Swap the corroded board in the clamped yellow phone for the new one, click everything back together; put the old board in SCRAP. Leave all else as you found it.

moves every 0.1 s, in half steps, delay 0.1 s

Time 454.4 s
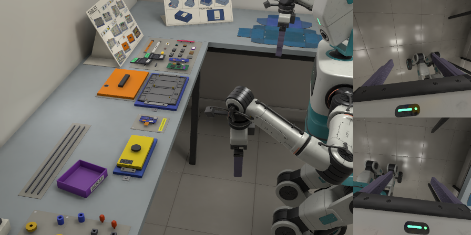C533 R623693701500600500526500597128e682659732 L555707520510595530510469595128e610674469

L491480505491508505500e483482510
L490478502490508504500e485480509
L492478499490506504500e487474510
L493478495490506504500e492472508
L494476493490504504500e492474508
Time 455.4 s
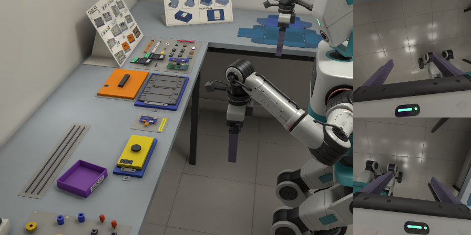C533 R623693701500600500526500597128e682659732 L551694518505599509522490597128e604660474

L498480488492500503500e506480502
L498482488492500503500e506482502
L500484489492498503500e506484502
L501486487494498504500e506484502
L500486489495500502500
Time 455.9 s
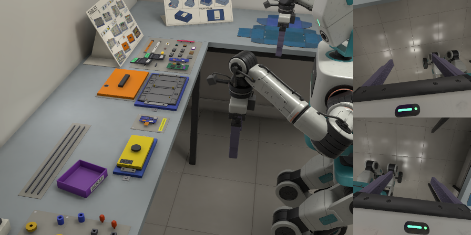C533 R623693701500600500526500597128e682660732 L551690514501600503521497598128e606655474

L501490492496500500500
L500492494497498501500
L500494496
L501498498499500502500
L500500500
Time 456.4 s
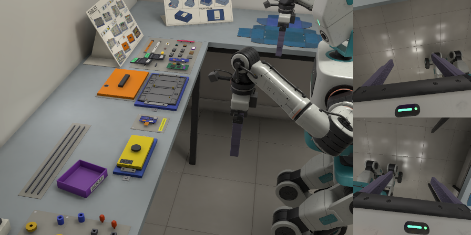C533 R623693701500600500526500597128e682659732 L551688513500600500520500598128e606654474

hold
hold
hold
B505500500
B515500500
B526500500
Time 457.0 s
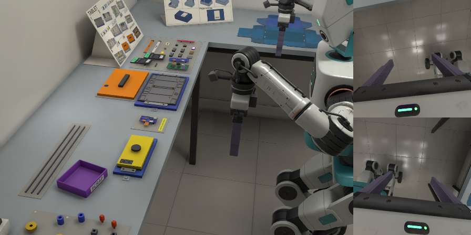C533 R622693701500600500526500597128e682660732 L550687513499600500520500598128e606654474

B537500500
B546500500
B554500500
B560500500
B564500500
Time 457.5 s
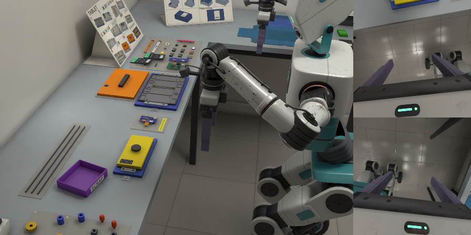C533 R595693708500600500526500597128e655660740 L524688520499600500520500598128e579654482

B566500500
B566500500
B564500500
B560500500
B554500500
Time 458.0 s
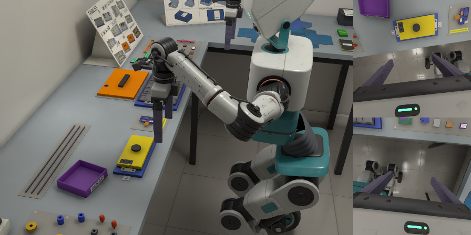C533 R561693718500600500526500597128e621659749 L490688530500600500520500598128e545654491

B547500500
B538500500
B528500500
B517500500
hold
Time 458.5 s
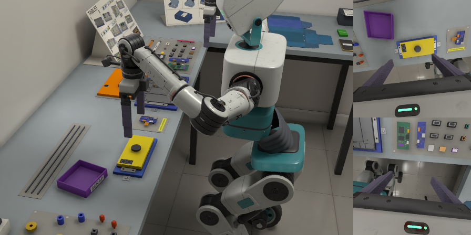C533 R543693722500600500526500597128e604659753 L472688534500600500520500598128e528654496

L503498499500500500500
hold
hold
hold
hold
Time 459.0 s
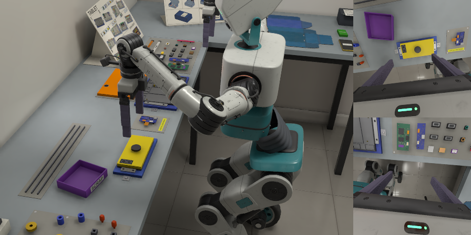C533 R543693723500600500526500597128e603659754 L472688534500600500520500598128e527654496

L502502520500500500460
L503510540500498500460
L501536539500498500460
L499562523500500500500
L501582509500500500460
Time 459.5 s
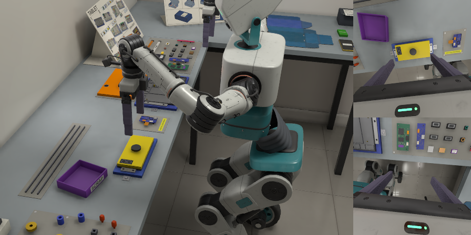C533 R543693723500600500526500597128e602659754 L472693541500600500520500598111e525654497

L501590503500500500460
L500584500502500501464
L500574500
L500558500e507516494
L500542500
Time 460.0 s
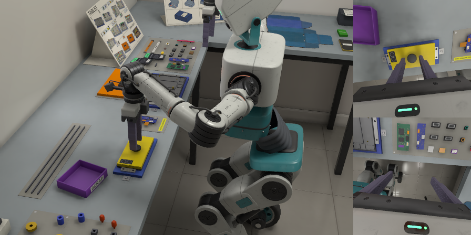C533 R543693723500600500526500597128e602660754 L472715542500600500520500598046e527663493

L500522500
hold
hold
L500502500500500500476
hold
hold
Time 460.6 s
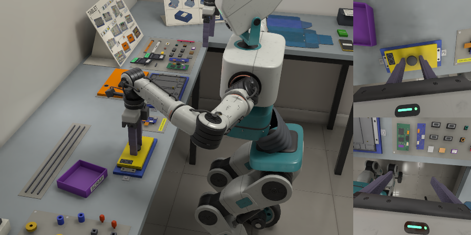C533 R543693723500600500526500597128e602660754 L472719542500600500520500598038e528665493

hold
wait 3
L499496502
L499488502
L499480502
L498470504
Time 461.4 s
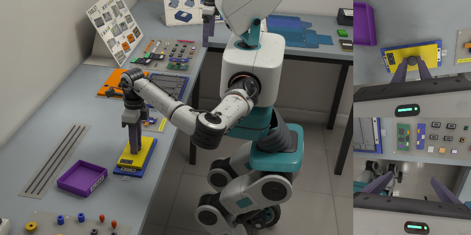C533 R543693722500600500526500597128e602660754 L472719542500600500520500598032e527664493

L494466515
L484474528
L470480555
L458486578e445438553
L454496589e440440564
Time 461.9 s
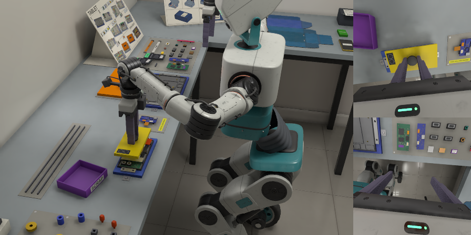C533 R543693722500600500526500597128e602659754 L467711551500600500520500598032e519653501

L451498590e440452570
L450500592e440462575
L451500595e442470580
L452502593e445478583
L451504590e449486585
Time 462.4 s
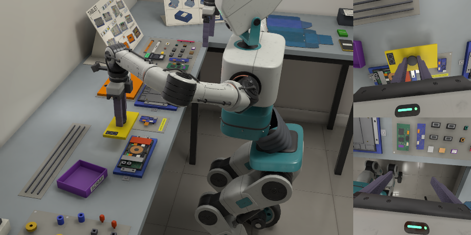C533 R543693723500600500526500597128e602660754 L454711576500600500520500598032e503643522

L453518586e454496583
L459534576
L473546549
L485550524
L494542508
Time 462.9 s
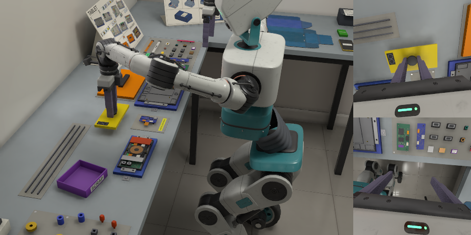C533 R543693723500600500526500597128e602660754 L444718595500600500520500598032e493646539

L499526502
L501512498
hold
hold
L499502497498500499510
L498502499498500499506
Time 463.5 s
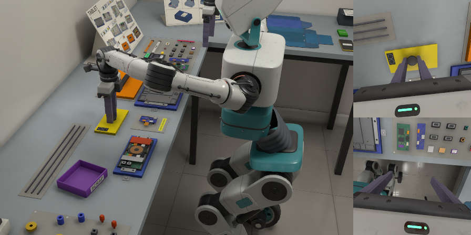C533 R543693723500600500526500597128e602660754 L444723595500600500520500598032e493647539

L500502500500500500500
hold
hold
hold
L500494500
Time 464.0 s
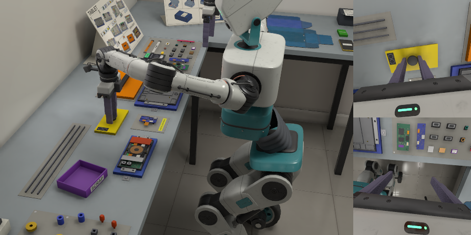C533 R543693723500600500526500597128e602660754 L444723595500600500520500598038e493647538

L500480500
L505466493
L517460479e517478479
L533466458
L549478440
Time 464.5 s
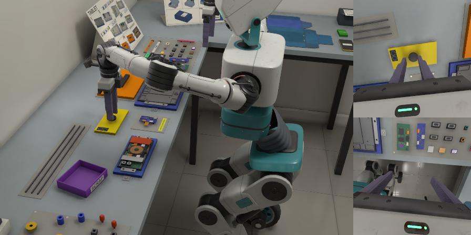C533 R543693723500600500526500597128e602659754 L447716592500600500520500598038e497643533

L559490427
L563496422
L561500422e555514421
L561500422
L560502425
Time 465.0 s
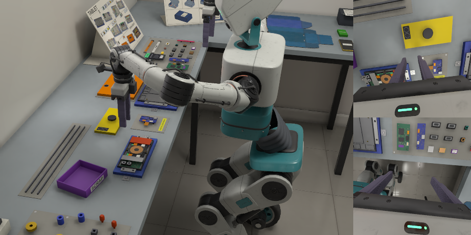C533 R543693723500600500526500597128e602660754 L462714572499600500520500598038e511647510

L558504429
L548508442
L532512459
L516512477
hold
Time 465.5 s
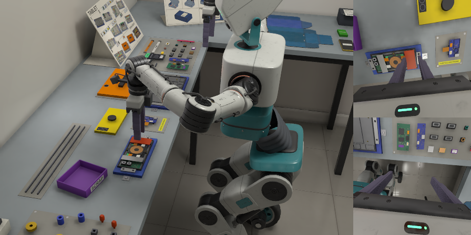C533 R543693723500600500526500597128e602660754 L475716557499600501520500598038e522657498

hold
L500500500
hold
L500504500
L502510501
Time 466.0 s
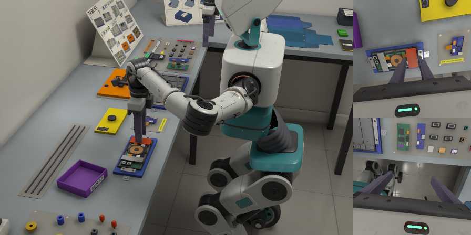C533 R543693723500600500526500597128e602660754 L475717556500600500520500598038e522657498

L502516501499500497500
L500518500
L498512499500500500500
L500506500
hold
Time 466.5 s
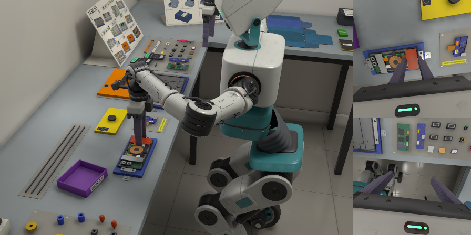C533 R543693723500600500526500597128e602660754 L475720556501600500520500598038e521658498

hold
L500500500500500500486
hold
hold
hold
hold
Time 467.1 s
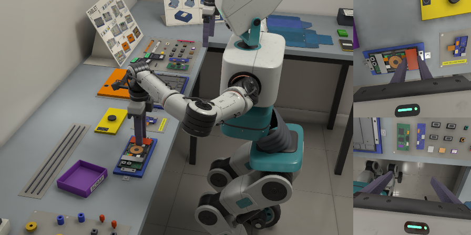C533 R543693723500600500526500597128e602660754 L475720556500600500520500598034e521658498

hold
L500494500
L500484500
L493472501
L479472504
L454476511
L428484517
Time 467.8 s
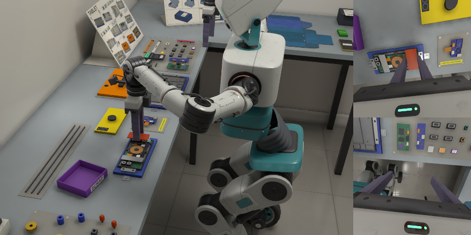C533 R543693723500600500526500597128e602660754 L470714558501600500520500598034e518654501

L409494520
L402500521e446470560
L406510521e448480561
L412528519e450496557
L431544514e461510542
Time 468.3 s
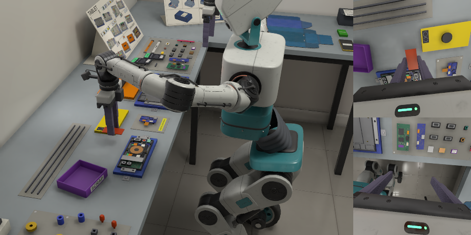C533 R543693723500600500526500597128e602659754 L448715563501600500520500598034e506649514

L460552507e475516522
L484546502e489516506
L496534500e496512498
L500520500e499506497
L500508500
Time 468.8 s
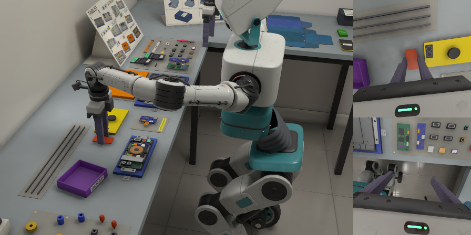C533 R543693723500600500526500597128e602660754 L440726565500600499520500598034e500652520

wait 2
L500502500500500500510
L500502500500500500504
L500496500
L500488500
L500484500
L500490500
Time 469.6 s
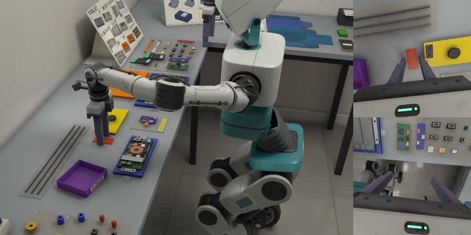C533 R543693723500600500526500597128e602659754 L440725565500600500520500598039e500651520

hold
hold
hold
hold
L503482497500500500491
L511464489
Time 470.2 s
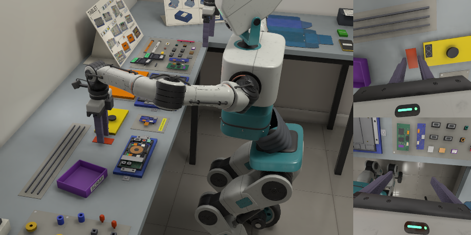C533 R543693723500600500526500597128e602659754 L440724564500600500520500598038e500651520

L530456469
L547460450
L562474435e558508435
L569490429e564520431
L572498426
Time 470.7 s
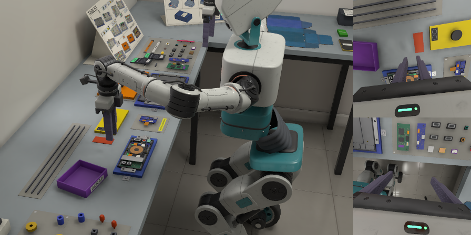C533 R543693723500600500526500597128e602659754 L454714551499600500520500598029e514652505

L572500426
L572504426
L568508431
L556516445
L538524462
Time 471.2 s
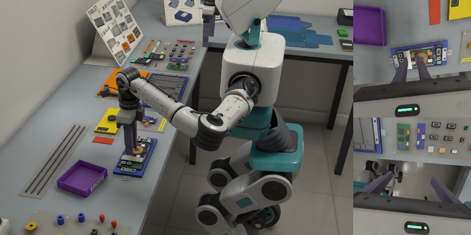C533 R543693723500600500526500597128e602659754 L470715534499600500520500598029e528666492

L519524480
L506520492
L501512498
hold
hold
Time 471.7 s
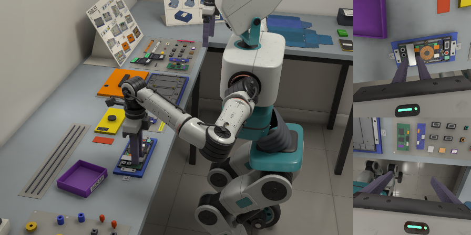C533 R543693723500600500526500597128e602659754 L474720530500600500520500598029e534673489

hold
L500502500501500498483
hold
hold
hold
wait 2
